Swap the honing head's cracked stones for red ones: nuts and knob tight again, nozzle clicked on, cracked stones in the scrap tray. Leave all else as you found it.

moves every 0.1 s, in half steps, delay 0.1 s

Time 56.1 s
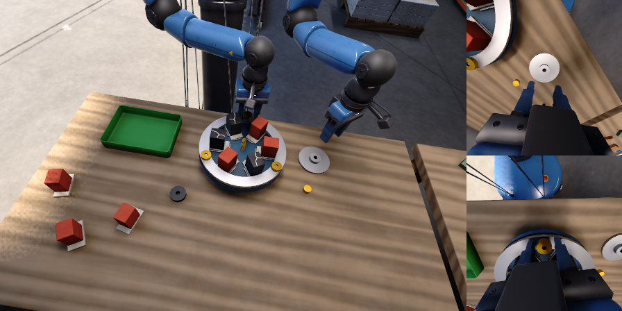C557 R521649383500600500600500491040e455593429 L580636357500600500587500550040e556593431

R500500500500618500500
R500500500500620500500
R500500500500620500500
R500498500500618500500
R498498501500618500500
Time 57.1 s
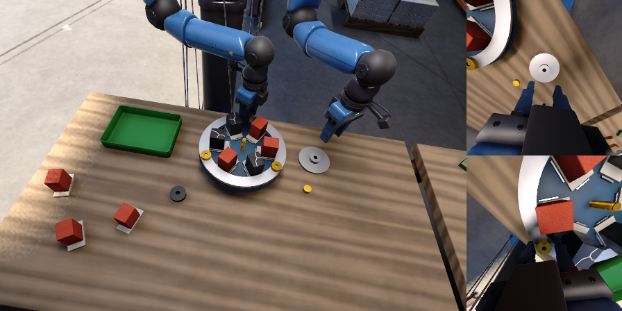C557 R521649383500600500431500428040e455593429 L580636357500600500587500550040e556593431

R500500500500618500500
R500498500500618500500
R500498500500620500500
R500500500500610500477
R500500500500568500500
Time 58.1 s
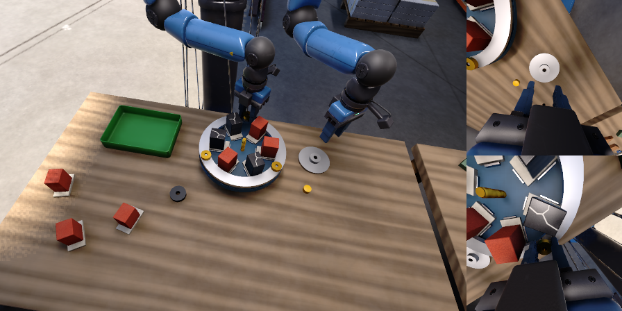C557 R521649383500600500419499559029e456593429 L580636357500600500587500550040e556593431

R500498500499450498500
R500498500500406500500
R500498500500386500500
R500498500500382500500
R500498500500380500500
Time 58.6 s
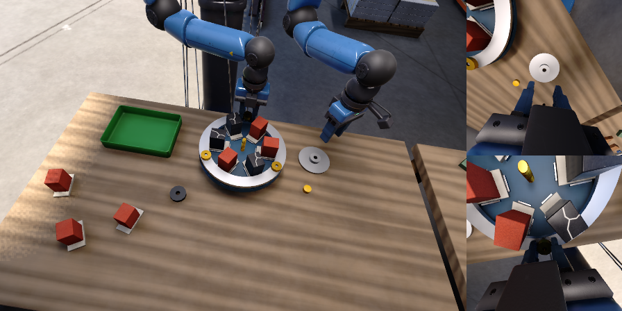C557 R521649383500600500400500504029e456593429 L580636357500600500587500550040e556593431

R498498501500380500500
R498498501500382500500
R498498501500382500500
R498498501500382500500
R497498499500380500500
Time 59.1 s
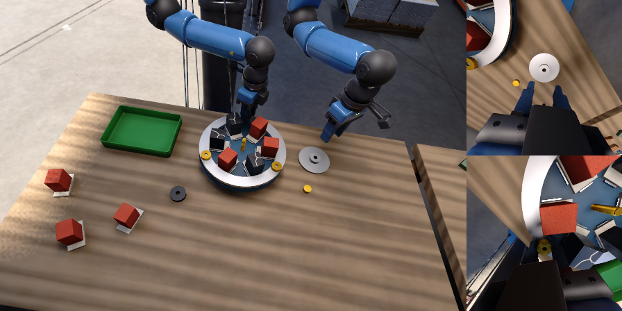C557 R521649383500600500453500412029e455593429 L580636357500600500587500550040e556593431

R497498499500380500500
R497498499500382500500
R497498499500382500500
R497498499500382500500
R498498496500382500500
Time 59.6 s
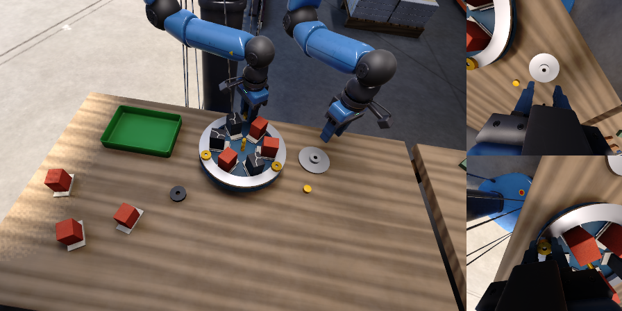C557 R521649384500600500560500420029e455593429 L580636357500600500587500550040e556593431

R498498496500380500500
R498498496498380501500
R498498496498382501500
R498498496498382501500
R501498497500390500511
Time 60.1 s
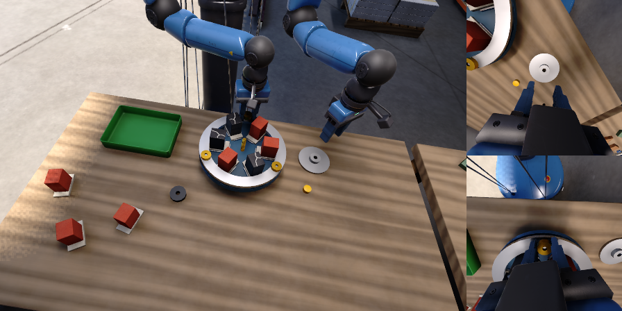C557 R521649384500600500598500519029e455593429 L580636357500600500587500550040e556593431

R501498497500432500500
R501498497498476501500
hold
hold
hold
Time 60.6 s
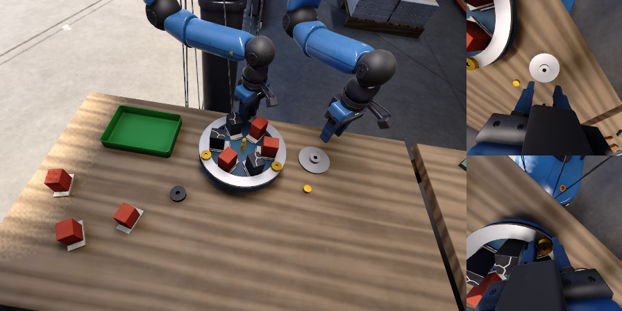C557 R521649383500600500575500566039e456593429 L580636357500600500587500550040e556593431

hold
hold
R500500500499550498500
R500500500499600498500
R498500501500616500500
R498500501500618500500
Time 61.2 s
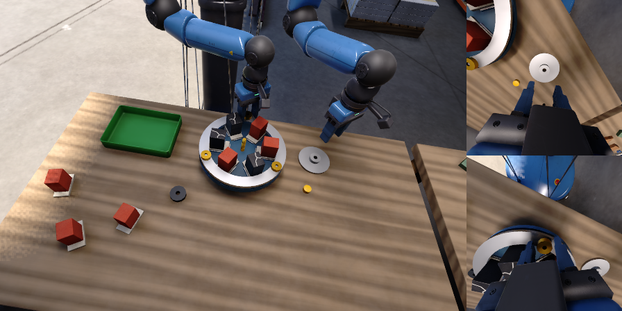C557 R521649383500600500594500534040e455593429 L580636357500600500587500550040e556593431

R500500500500618500500
R500500500500618500500
R500500500500618500500
R500500500500618500500
R500498500500620500500
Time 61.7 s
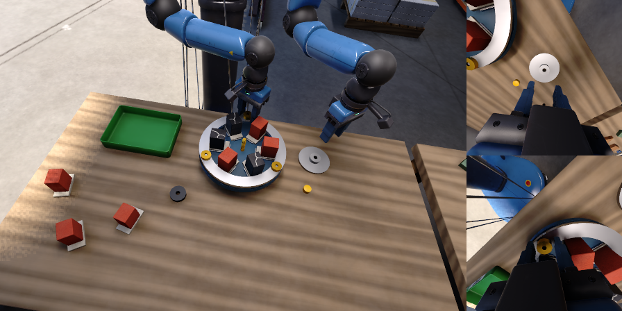C557 R521649383500600500572500431040e455593429 L580636357500600500587500550040e556593431

R500498500500618500500
R500500500500618500500
R500500500500620500500
R500500500500618500500
R500500500500618500500
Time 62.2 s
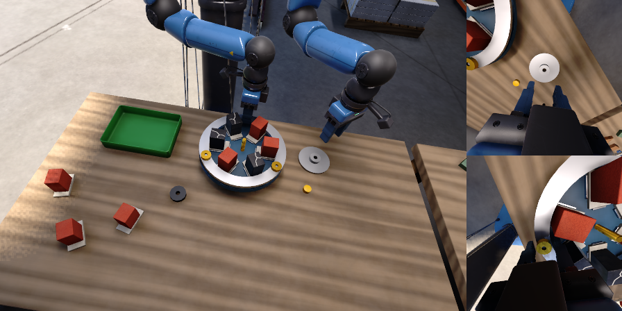C557 R521649383499600500468500405040e456593429 L580636357500600500587500550040e556593431

R500500500500618500500
R500498500500618500500
R499498503500618500500
R501500502500620500500
R500500500500620500500
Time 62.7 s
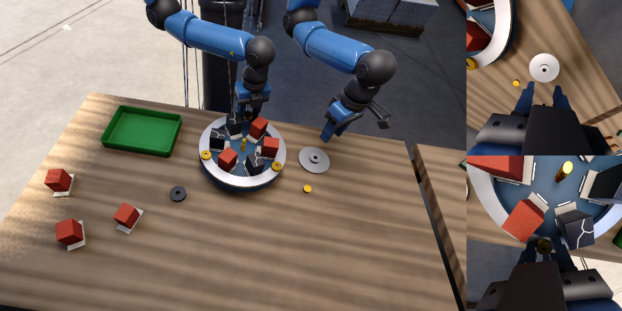C557 R521649383500600501401500487040e456593428 L580636357500600500587500550040e556593431

R500500500500610500478
R500500500500568500500
R500500500500524500500
hold
R500498500
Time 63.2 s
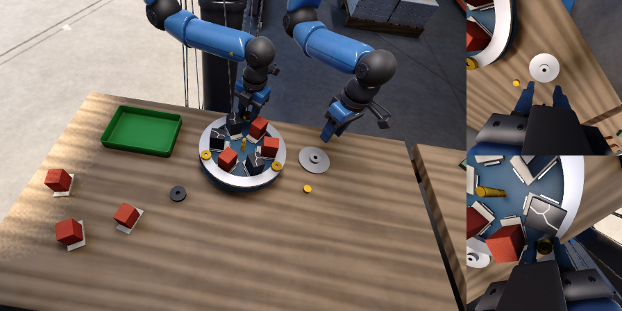C557 R521649383500600501419499559029e456593428 L580636357500600500587500550040e556593431

hold
R500498500500492500500
R500498500499450498500
R500498500499404498500
R500498500500386500500
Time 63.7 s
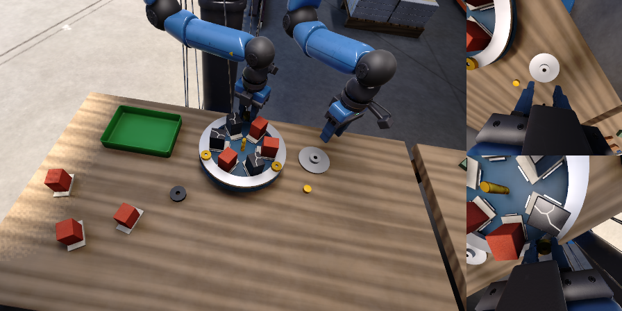C557 R521649383500600501411500545028e456593429 L580636357500600500587500550040e556593431

R500498500500382500500
R500498500500382500500
R498498501500382500500
R498498501500380500500
R498498501500380500500
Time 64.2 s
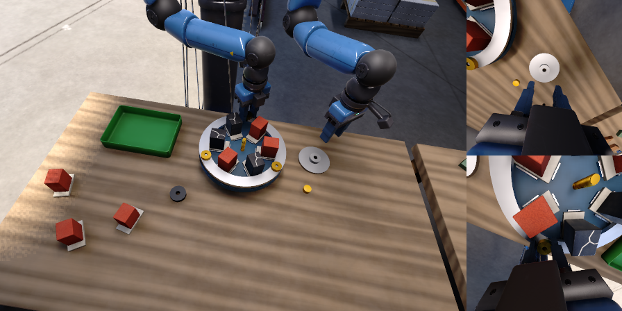C557 R521649383500600500419500441028e456593429 L580636357500600500587500550040e556593431

R497498499500380500500
R497498499500382500500
R499498498500382500500
R499498498500382500500
R499498498500382500500
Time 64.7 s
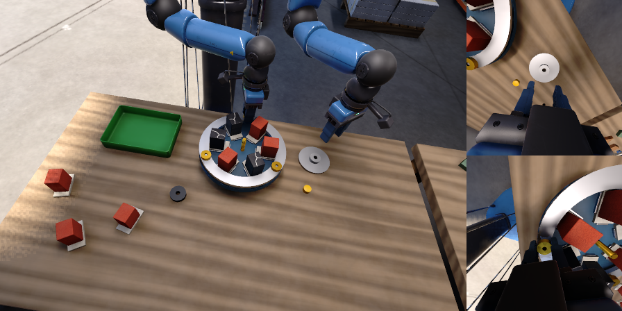C557 R521649383500600500519500402028e456593429 L580636357500600500587500550040e556593431

R499498498500380500500
R499498498500380500500
R499498498500382500500
R499498498500382500500
R499498498500382500500
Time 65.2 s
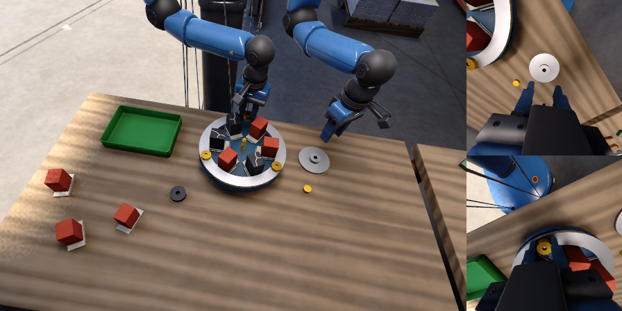C557 R521649383500600500597500475028e455593429 L580636357500600500587500550040e556593431

R499498498500382500500
R499498498500390500512
R499498498500430500500
hold
R499498498500496500500
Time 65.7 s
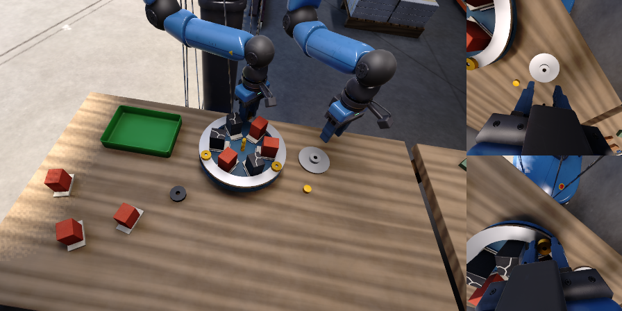C557 R521648383500600500576500565028e455593429 L580636357500600500587500550040e556593431

hold
R500500500
hold
hold
R501500502500550500500
R501500502500600500500
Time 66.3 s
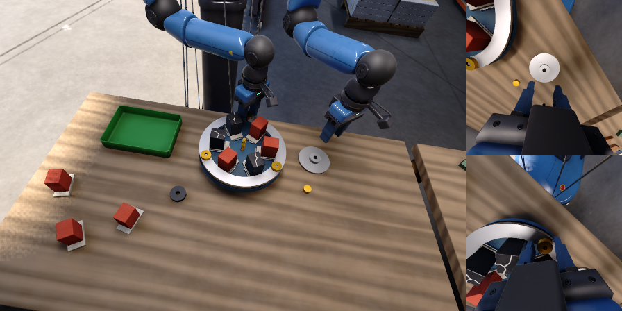C557 R521648383500600500575500566040e455593429 L580636357500600500587500550040e556593431

R500500500500618500500
R500500500500620500500
R500500500500618500500
R500500500500618500500
R500498500500618500500
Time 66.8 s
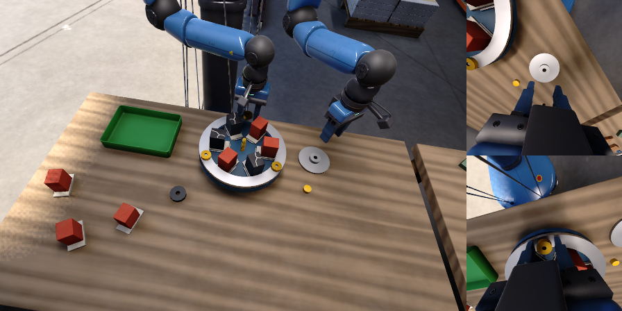C557 R521648383500600500595500469040e455593429 L580636357500600500587500550040e556593431

R500498500500618500500
R500500500500618500500
R500500500500620500500
R500500500500620500500
R498500501500618500500
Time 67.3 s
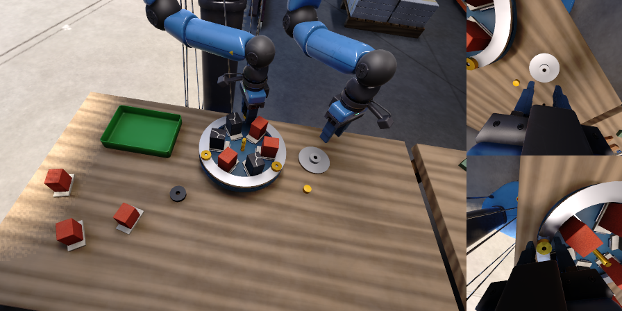C557 R521648383500600500513500401040e456593429 L580636357500600500587500550040e556593431

R498500501500618500500
R500498500500618500500
R501498502500618500500
R501500502500618500500
R500500500500618500500
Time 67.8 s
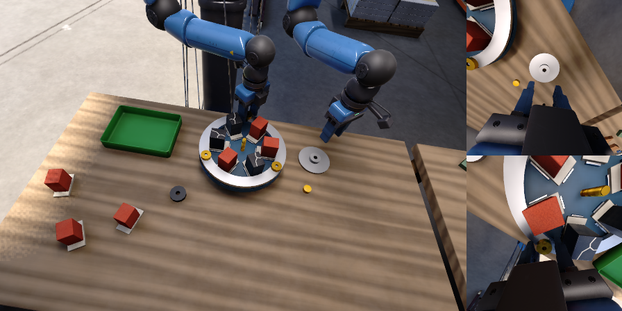C557 R521648383499600500416499445040e456593429 L580636357500600500587500550040e556593431

R500500500499620498500
R500500500499620498500
R500500500500610500477
R500498500500568500500
R500498500500524500500
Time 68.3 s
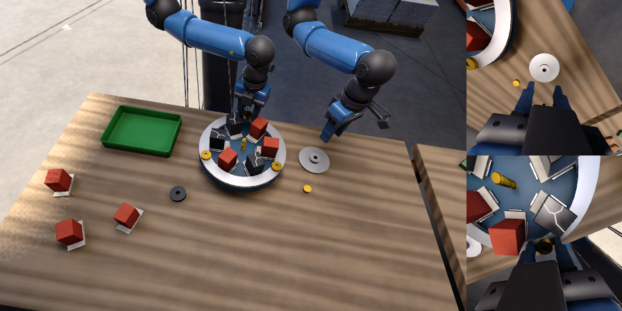C557 R521649383500600500413500550040e456593429 L580636357500600500587500550040e556593431

hold
R500500500500492500500
R500500500500450500500
R500500500500406500500
R500500500500386500500
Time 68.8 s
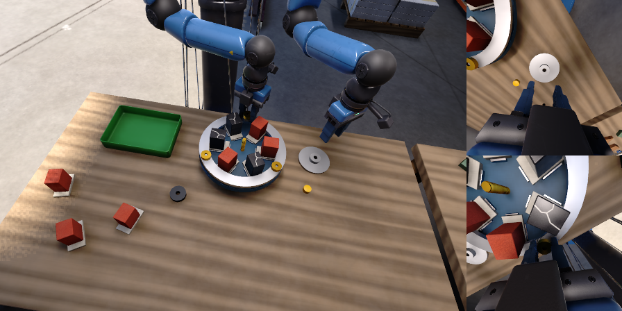C557 R521648383500600500411500545029e456593429 L580636357500600500587500550040e556593431

R500500500500382500500
R500500500500380500500
R500500500500382500500
R500500500500382500500
R500500500500380500500
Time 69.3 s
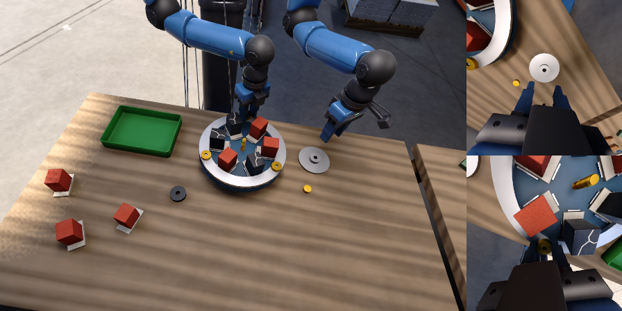C557 R521648383500600500419500441029e455593429 L580636357500600500587500550040e556593431

R500500500500380500500
R500500500500382500500
R500500500500382500500
R500500500500380500500
R500500500500380500500
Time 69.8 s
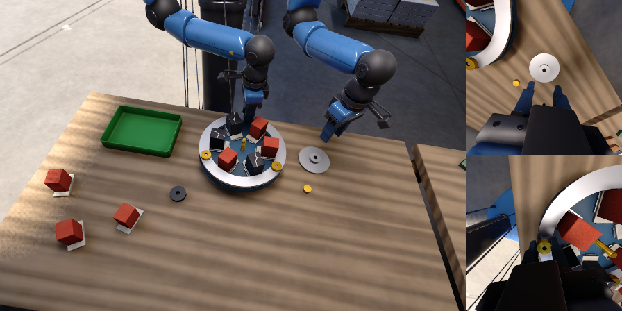C557 R521648383500600500518500402029e455593429 L580636357500600500587500550040e556593431

R500500500498382501500
R500500500498382501500
R500500500500382500500
R500500500500382500500
R500500500500382500500
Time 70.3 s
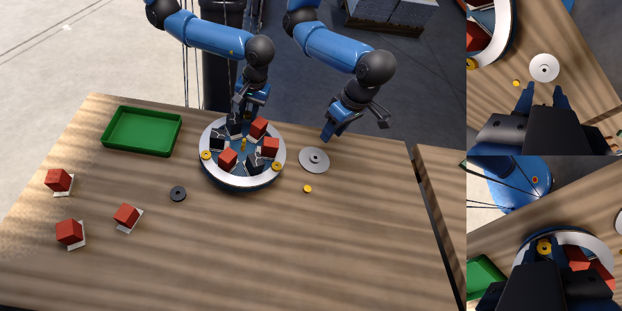C557 R521648383500600500597500474029e455593429 L580636357500600500587500550040e556593431

R500500500500382500500
R500500500500390500500
R500498500500430500500
R500496500
R500496500500496500500
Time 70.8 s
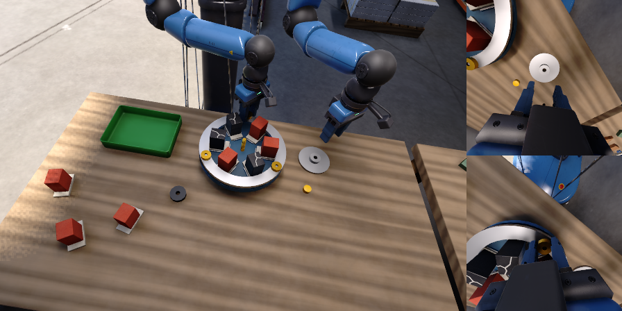C557 R521648383500600500576500565029e455593429 L580636357500600500587500550040e556593431

R500496500
hold
hold
R500488500
R500476500
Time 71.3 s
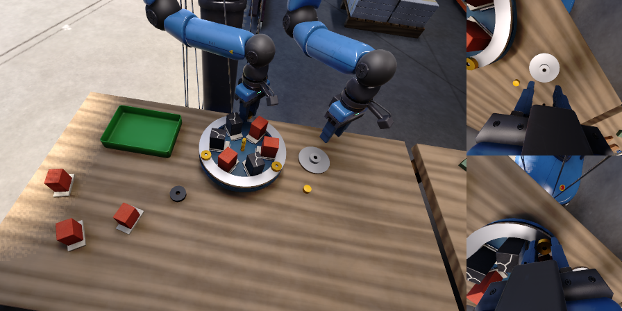C557 R521648383500600500575500566029e455593429 L580636357500600500587500550040e556593431

R500466500
R500458500
R500456500
R500458500500504500500
R494464497500522500500
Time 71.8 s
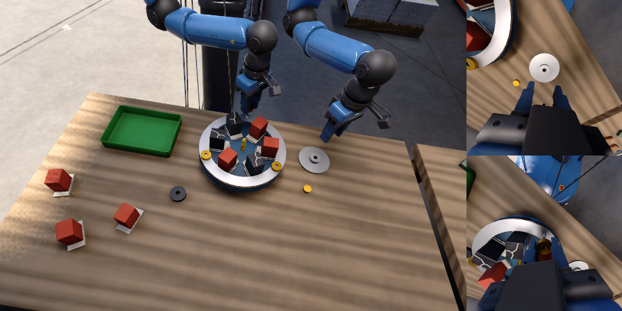C557 R521638383500600500575500566029e456593428 L580636357500600500587500550040e556593431

R485474490500544500500
R473484480500570500500
R460488469500592500500
R445492457500602500500
R435496452501604502500
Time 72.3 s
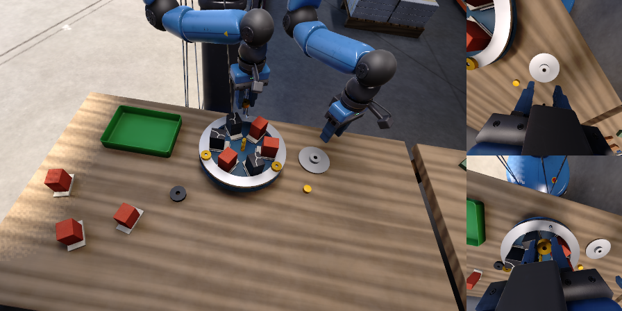C557 R516632379501600500598499520029e455593428 L580636357500600500587500550040e556593431

R428500448501604502500
R427500446498604501500
R428502448498604501500
R430504447501604502500
R430508447501604502500
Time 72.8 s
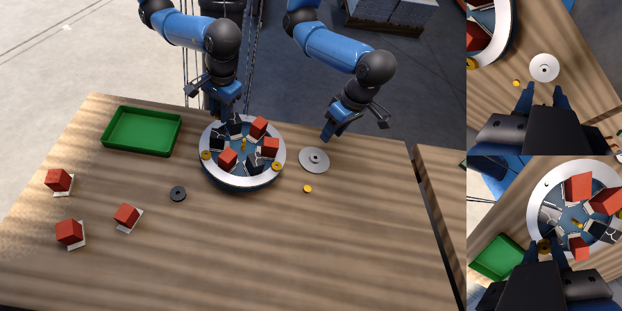C557 R496631365501600500570499429029e451593428 L580636357500600500587500550040e556593431

R429510445498604501500
R429516445498604501500
R430524447498604501500
R428536448501604502500
R429546445500604500500
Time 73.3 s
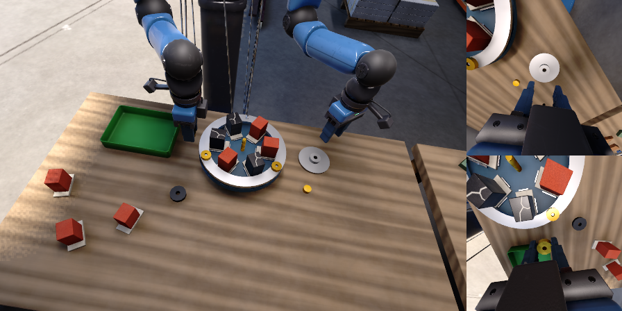C557 R477636350500600500479500402029e450593424 L580636357500600500587500550040e556593431

R429554445498604501500
R431560449499602503500
R442562457498594501500
R456564465498584501500
R470562478498562501500
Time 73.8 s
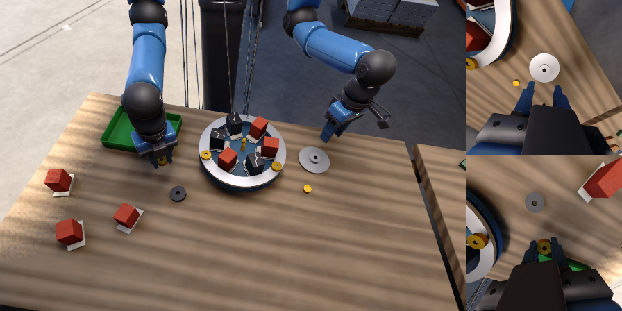C557 R458651336500600501408500461028e448591415 L580636357500600500587500550040e556593431

R483558486498538501500
R493552495500518500500
R499544498
R502530499
R500516500500500500512
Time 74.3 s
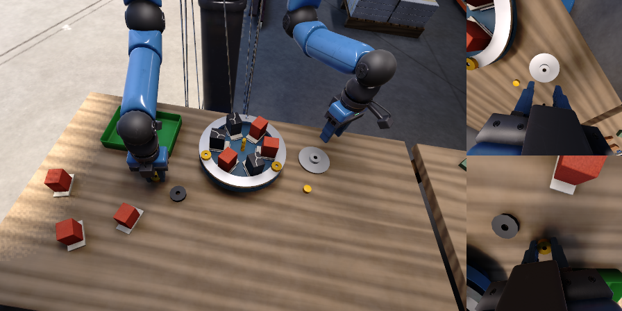C557 R453666333500600501400500494028e447590410 L580636357500600500587500550040e556593431

R500506500
hold
hold
hold
hold
R500488500 L491496496500506500500
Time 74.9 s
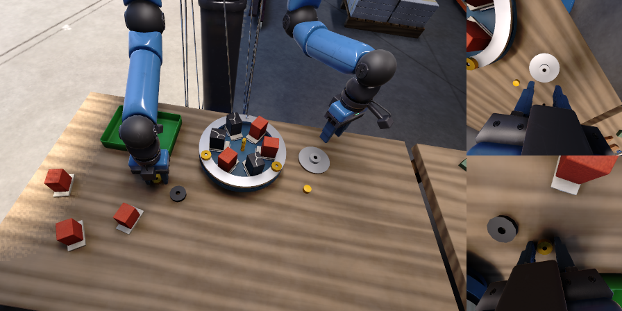C557 R453669333500600501400500494040e447590409 L580636357500600500587500550040e556593431

R500476500498500501500 L478494489500512500500
R498468501 L462492480500516500500
R499464503500502500500 L445490471500520500500
R504458500499520498500 L425490459500524500500
R512454500500542500500 L409490452500526500500
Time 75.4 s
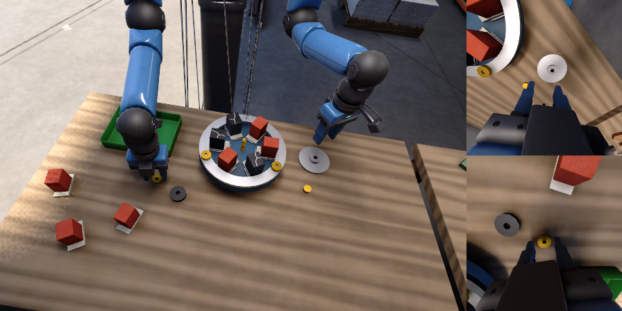C557 R453662333500600500400500494040e447590412 L572635353500600500592500540040e555593429

R522452506500570500500 L401492449500526500500
R533450509500590500500 L403496448501524502500
R544450514500600500500 L419500456501522502500
R554450516500602500500 L436504467498520501500
R560452517502602499500 L458512477498514501500
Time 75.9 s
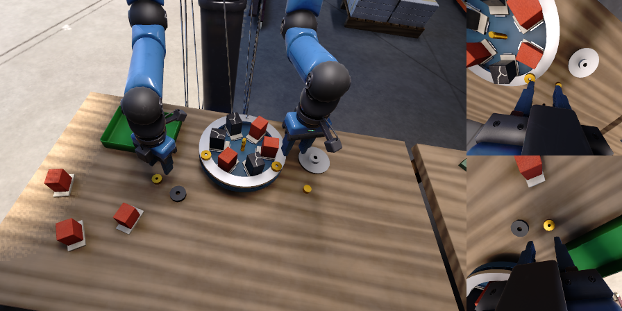C557 R461649335499600499419500559040e449591414 L547633339501600501599499517040e551591417

R560452517501604497500 L474522487498510501500
R560456517500604500500 L487538493
R558464518500602500500 L497552499
R559472516500602500500 L501552502
R557478517500602500500 L502544499
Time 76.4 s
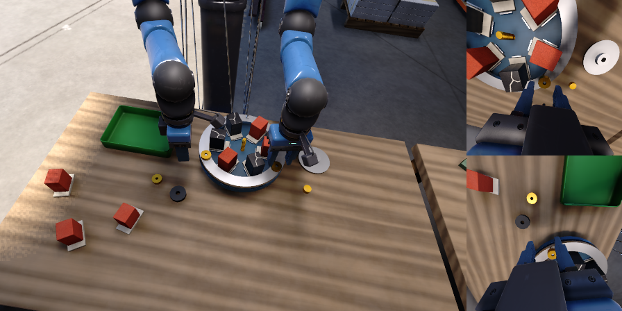C557 R477637339499600500503500600040e452591414 L540642336500600500600500509040e550590415

R549488514499594498500 L500530500
R538498511499582498500 L500516500
R524508507502562499500 L500508500500500500500
R515518506502540499500
R506536503500518500500
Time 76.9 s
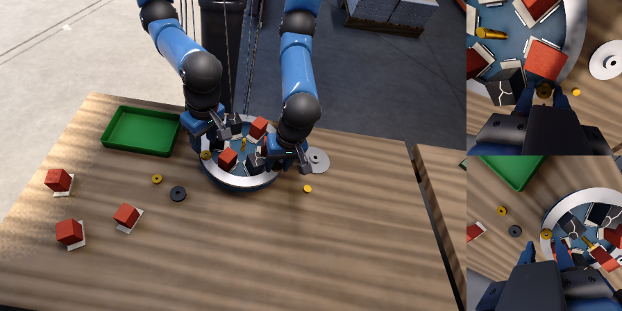C557 R489635343500600500574500567040e455590414 L540649336500600500600500509040e550590415

R503550501
R500552500
R500546500
R498532501
R498516501499500498477 L500498500500500500477
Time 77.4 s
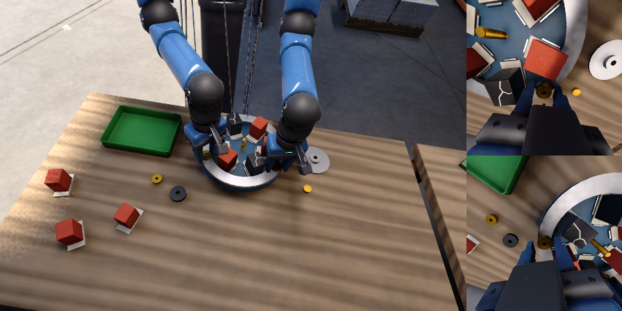C557 R490647343499600501579500561040e455591415 L540649336500600500600500509040e550590415

R500506500
hold
hold
hold
hold
